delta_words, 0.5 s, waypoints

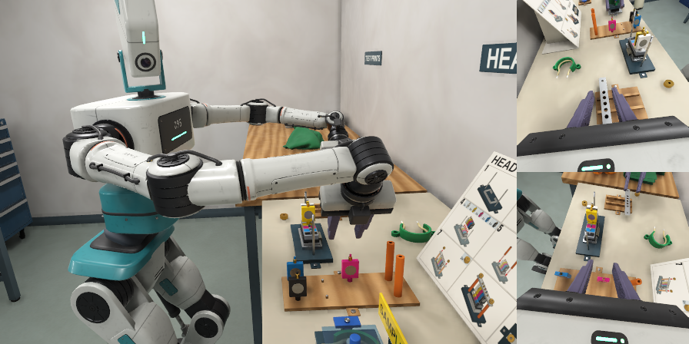R 167 368 702, 1 79 61, 100 0 -1, 47. L 260 406 1077, 0 68 -73, -100 0 1, 44. Base. Camera 489, -2 30 95, 100 6 0

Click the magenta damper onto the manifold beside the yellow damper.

R right 8 down 25 near 25 tipaway 0 L right 0 tipaway 0 B500500500
